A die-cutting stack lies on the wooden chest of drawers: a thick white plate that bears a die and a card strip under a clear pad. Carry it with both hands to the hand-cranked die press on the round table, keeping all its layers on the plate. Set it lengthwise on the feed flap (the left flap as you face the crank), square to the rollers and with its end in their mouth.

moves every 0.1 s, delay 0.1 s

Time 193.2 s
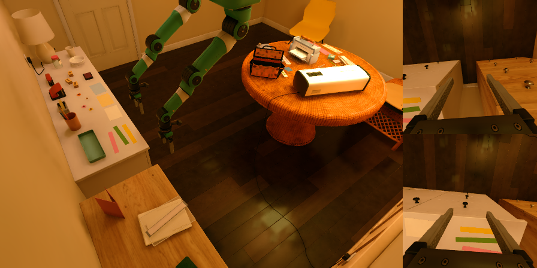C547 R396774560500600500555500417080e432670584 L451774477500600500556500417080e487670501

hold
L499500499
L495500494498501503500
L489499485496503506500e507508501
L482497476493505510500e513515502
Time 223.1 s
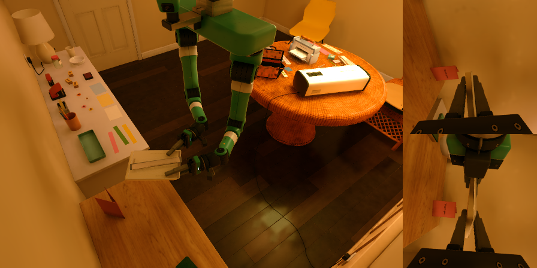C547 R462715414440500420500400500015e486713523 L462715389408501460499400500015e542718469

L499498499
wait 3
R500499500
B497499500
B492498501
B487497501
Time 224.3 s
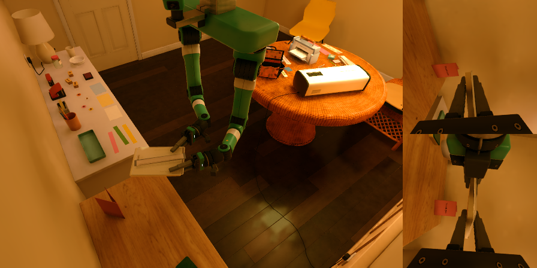C547 R466715420441500419500400500015e491713529 L466715395408501460499400500015e547718475

B466491503
B462490503
B458489504
B455488505
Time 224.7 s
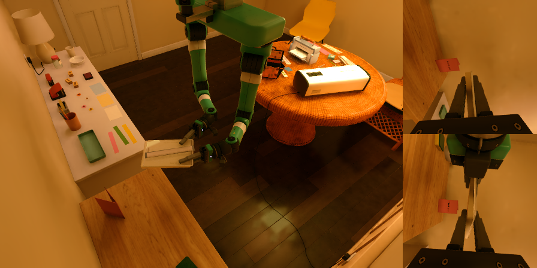C547 R476715431442500419500400500015e500713541 L476715406409501459499400500015e556718488

B452486505
B448485505
B445485505
B442485505
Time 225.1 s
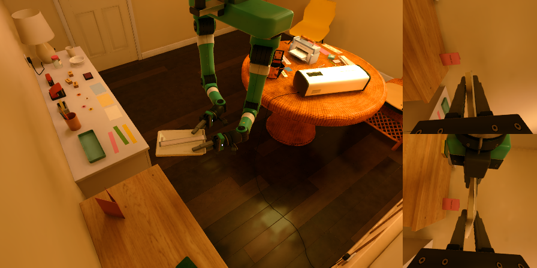C547 R490715449443500418500400500015e512713558 L491715423409501458499400500015e569718506

B439484506
B437483506
B435482506
B433481506
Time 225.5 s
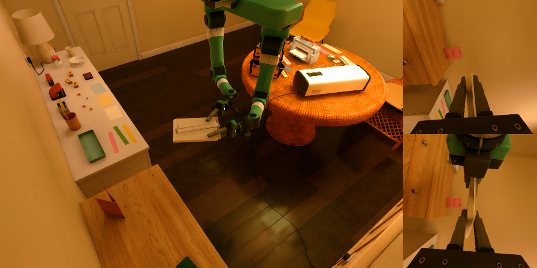C547 R507715470444500417500400500015e527713580 L509715445410501456499400500015e586718529

B431481507
B430481507
B429481507
B429480506
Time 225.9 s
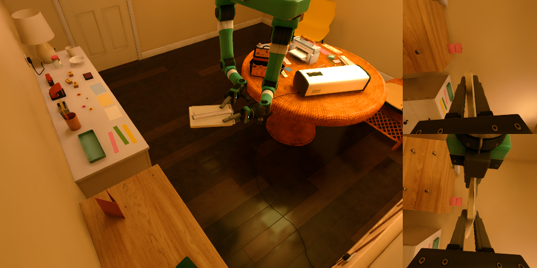C547 R526715495446500416500400500015e544713606 L528715470411501454499400500015e603718555

B428480506
B427480507
B427480507
B428480507
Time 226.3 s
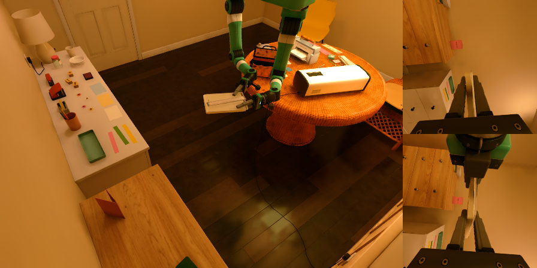C547 R546715522448500415500400500015e561713633 L548715497412501452499400500015e621718583

B429480507
B430481507
B431481507
B432481506
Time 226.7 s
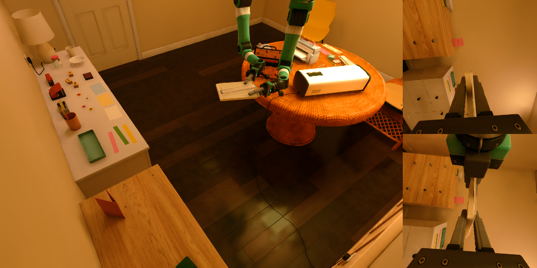C547 R564715549449500414500400500015e577713660 L567715524413501451499400500015e639718612

B433482506
B435483506
B438483506
B441483506
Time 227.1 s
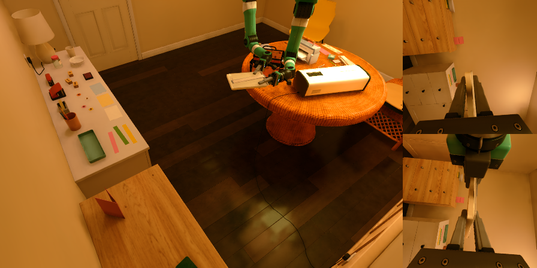C547 R582715574451500413500400500015e592713686 L585715549414501449499400500015e655718639

B444484505
B446486505
B449487505
B453487505
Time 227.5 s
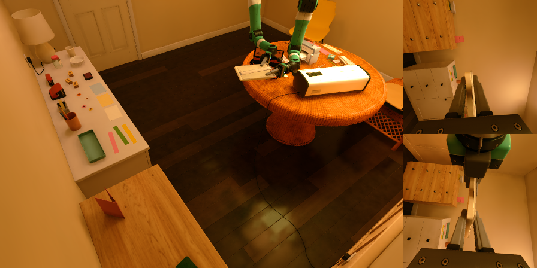C547 R595715596453500412500400500015e605713708 L599715571415501448499400500015e668718662

B456488504
B460489504
B464490503
B468491503
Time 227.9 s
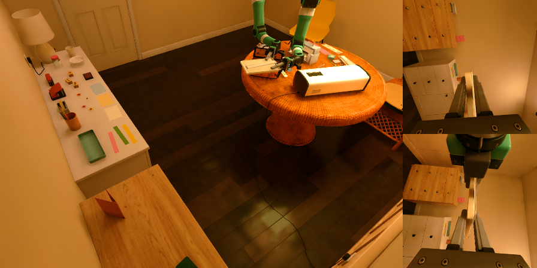C547 R607715614454500411500400500015e614713725 L610715589416501446499400500015e678718680

B472492503
B476494502
B481495502
B485496501
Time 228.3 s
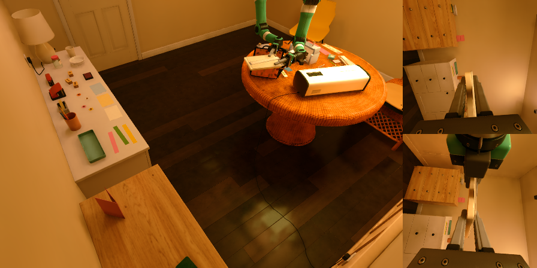C547 R613715625454500411500400500015e620713737 L617715600416501446499400500015e684718692

B489497501
B494498501
B498500500
B497501500
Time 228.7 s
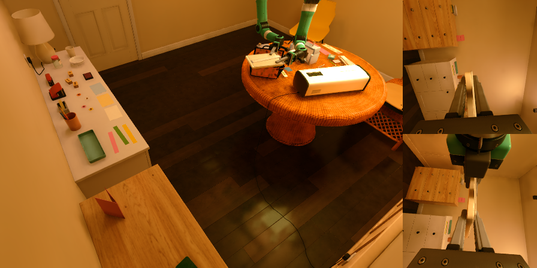C547 R616715630455500411500400500015e622713741 L620715604416501445499400500015e686718697

B492501501
B487500503
B482500504
B478501504
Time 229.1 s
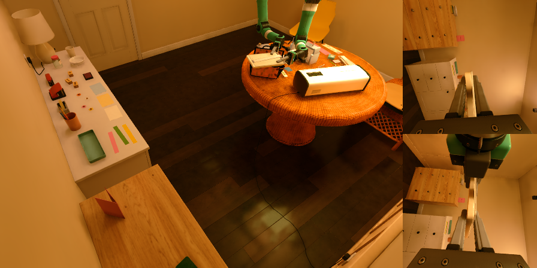C547 R618715631455500411500400500015e624713743 L623715606416501445499400500015e689718699

B474502505
B470502506
B465502506
B461502507
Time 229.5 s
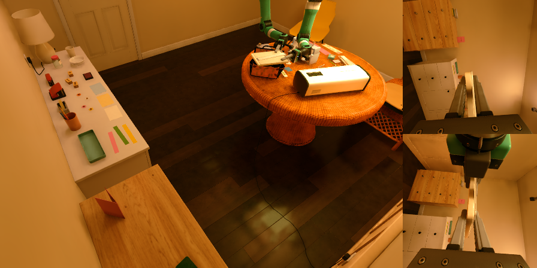C547 R628715638456500410500400500015e632713750 L632715613417501444500400500015e697718707

B457502508
B454502509
B450502510
B447502510
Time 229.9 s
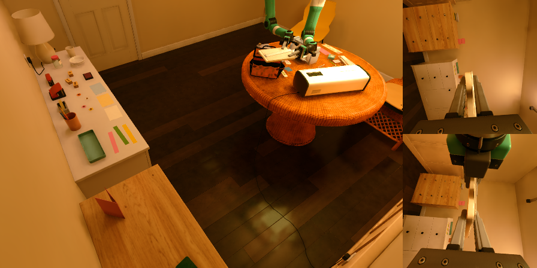C547 R643715651459500409500400500015e644713763 L648715626419501442499400500015e710718722

B443502510
B440503511
B438503512
B436503513
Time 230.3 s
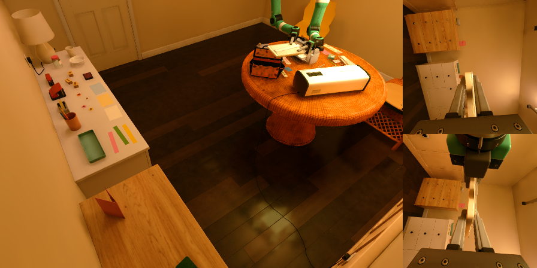C547 R662715669461500408500400500015e660713781 L668715644420501439500400500015e728718741

B433503513
B431503513
B429503513
B428503514
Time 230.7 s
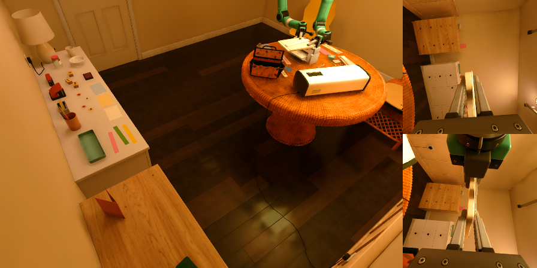C547 R685715690465500406500400500015e679713802 L692715666423501436499400500015e747718765

B427503514
B426503514
B425503514
B424503514
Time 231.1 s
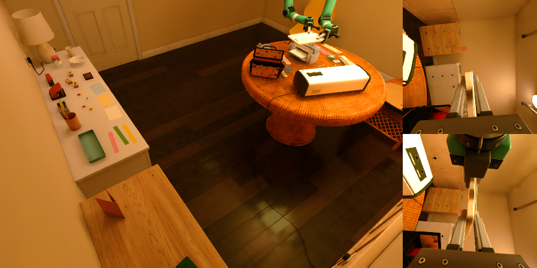C547 R709715714469500405500400500015e698713826 L717715690426501433500400500015e768718792

B425503514
B425504514
B426504514
B426503514
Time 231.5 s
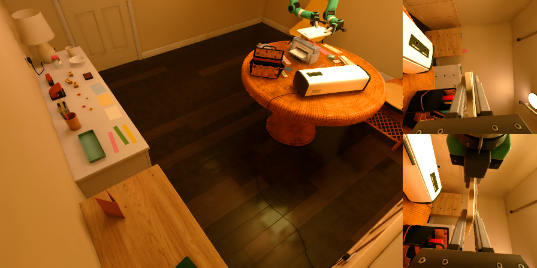C547 R732715741473500404500400500015e717713852 L741715717429501430500400500015e788718821

B428503514
B429503514
B431503513
B432503512
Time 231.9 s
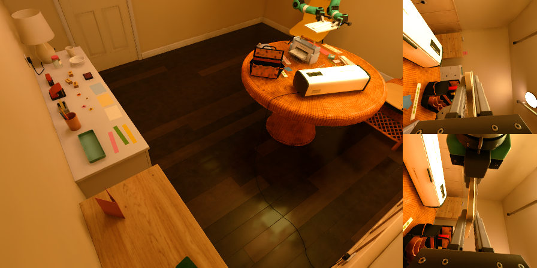C547 R754715767477500403500400500015e733713877 L764715744432501427500400500015e806718849

B435503512
B437503512
B440502512
B443502511
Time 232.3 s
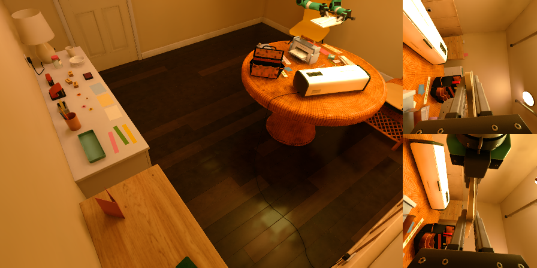C547 R773715792481500402500400500015e748713901 L783715769434501425500400500015e822718876

B446503510
B449503509
B453502509
B457502509
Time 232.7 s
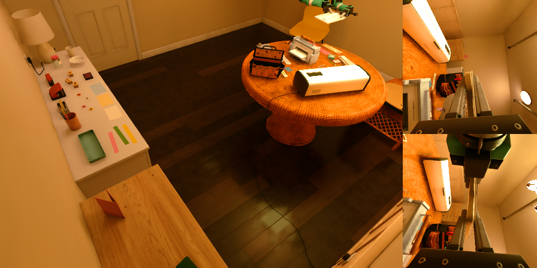C547 R787715813484500401500400500015e759713921 L799715790437501422500400500015e834718898

B461502508
B464502506
B468501505
B473501505
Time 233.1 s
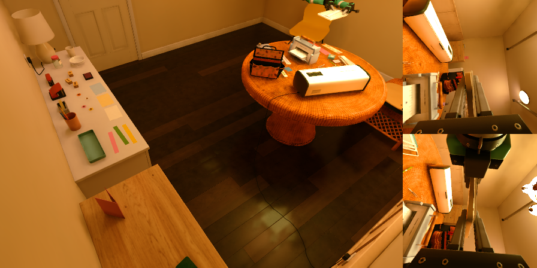C547 R798715828486500401500400500015e767713936 L810715806439501421500400500015e842718915

B478501505
B482501504
B487501503
B491501501
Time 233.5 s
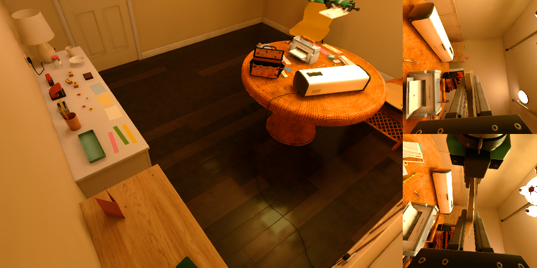C547 R803715838488500401500400500015e771713945 L816715815440501420500400500015e847718925

hold
hold
hold
L500500500500500500500
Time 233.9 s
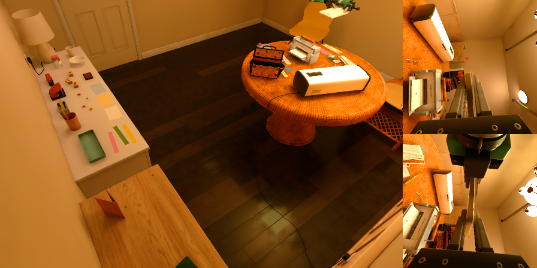C547 R805715840488500401500400500015e772713947 L817715817440501420500400500015e848718927

R500500500
hold
hold
hold
hold
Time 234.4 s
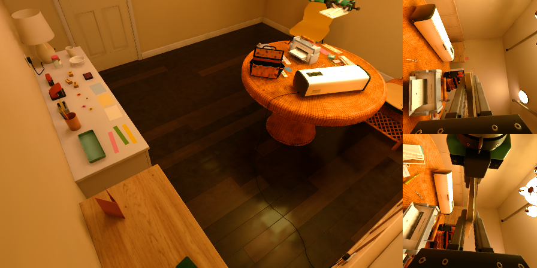C547 R805715839488501401500400499015e772713947 L817715817440501420499400499015e848718927

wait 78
R500500500
R500502500e500503500 L500502500e500503500
R500508500e500508500 L500507499e500508500
R500514500e500515500 L500514499e500515500
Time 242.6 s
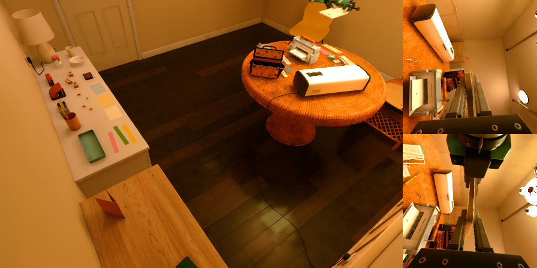C547 R805716840488501401500400500015e772714947 L817716817440501420499400499015e848718927

R500521500e500521500 L500520499e500521500
R500526500e500525500 L500526500e500525500
R500532500e500527500 L500532500e500527500
R500531500e500527500 L500531500e500527500
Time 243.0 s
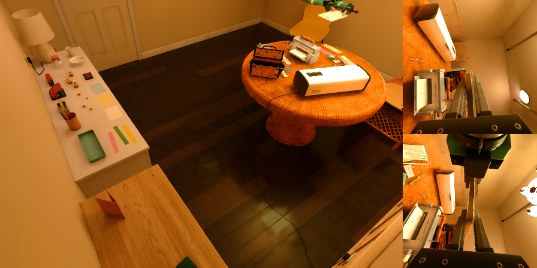C547 R805723839488500401500400500015e773720947 L817723817440501420499400499015e848724927

R500528500e500527500 L500528500e500527500
R500525500e500527500 L500525499e500527500
R500526500e500527500 L500525499e500527500
R500527500e500527500 L500526499e500527500
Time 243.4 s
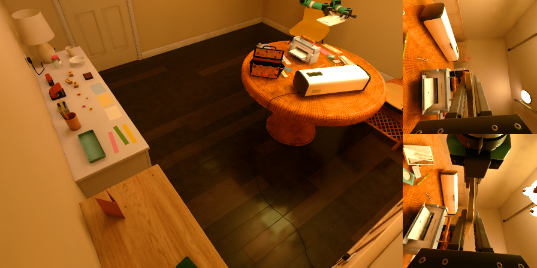C547 R805733840488501401500400500015e773729947 L817733817440501420499400499015e848733927

R500527500e500527500 L500527500e500527500
R500527500e500527500 L500527500e500527500
R500526500e500527500 L500526500e500527500
R500525500e500527500 L500525500e500527500
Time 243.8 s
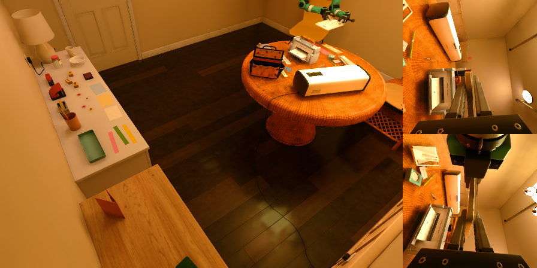C547 R805743840488500401500400500015e773738947 L817743817440501420499400499015e848743927

R500525499e500527500 L500525500e500527500
R500527499e500527500 L500527499e500527500
R500527500e500527500 L500526499e500527500
R500526500e500527500 L500526500e500527500
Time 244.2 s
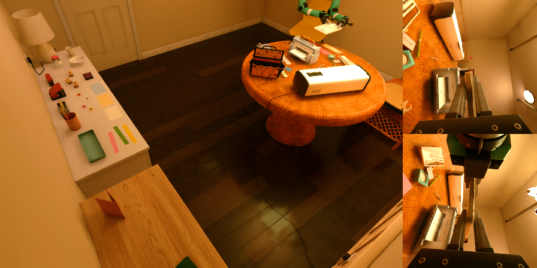C547 R805752839488500401500400500015e773747947 L817752817440501420499400499015e848752927

R500526500e500527500 L500526500e500527500
R500526500e500527500 L500526500e500527500
R500525500e500527500 L500525500e500527500
R500522500e500527500 L500522500e500527500
